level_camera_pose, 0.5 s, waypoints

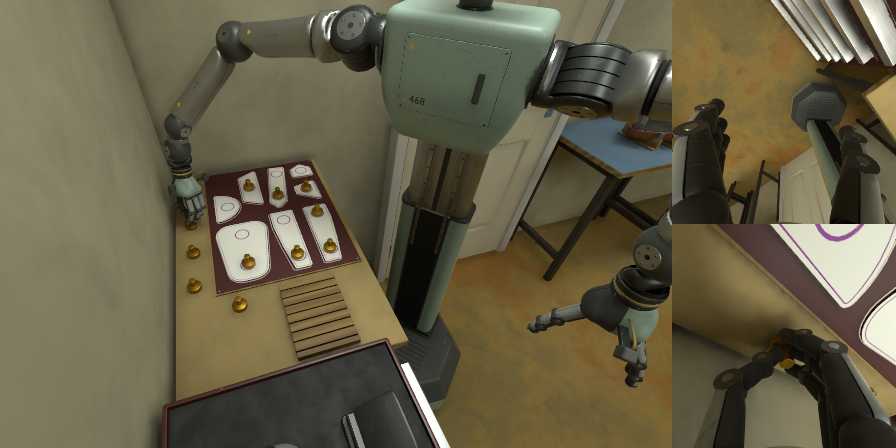R -469 791 891, -2 97 -23, 89 -9 -44, 6, tips 0 -10 144, 23 4 145, 0 13 147, -23 6 146. L 431 560 311, 0 100 1, -86 0 51, 126, tips 0 76 145, 23 -74 147, 0 -74 147, -23 -74 147. Base. Camera 1676, 1 67 74, 100 -2 0
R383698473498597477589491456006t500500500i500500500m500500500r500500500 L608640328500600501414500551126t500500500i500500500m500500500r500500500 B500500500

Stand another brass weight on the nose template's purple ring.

R383694473498597477589491456000t500512495i500496498m500490496r500493497
